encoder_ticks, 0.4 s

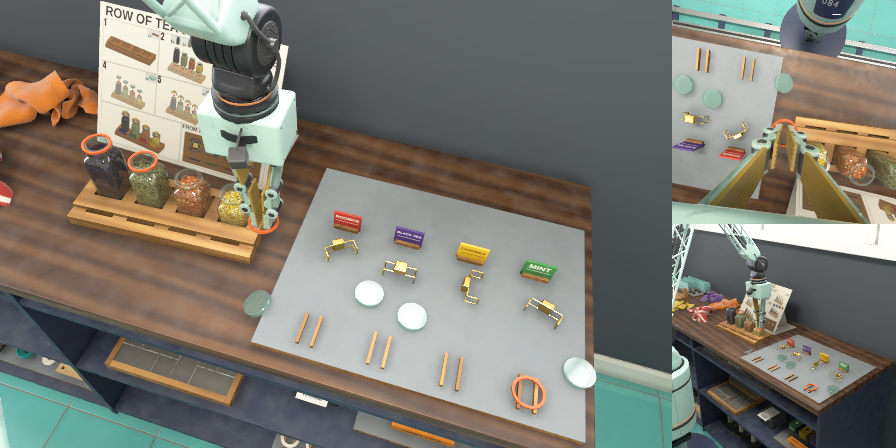R joints 9 17 128 -2 35 -10, 564 -94 962, -1 -2 -100, -5 100 -2, 13. Torso joints 22. Base. Camera 50 -351 1656, 60 15 -78, 29 -96 4
2151,2243,3499,2020,2452,1935,13,22,0,0,2048

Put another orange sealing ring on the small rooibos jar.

2044,2250,3458,2050,2486,2016,13,22,0,0,2048
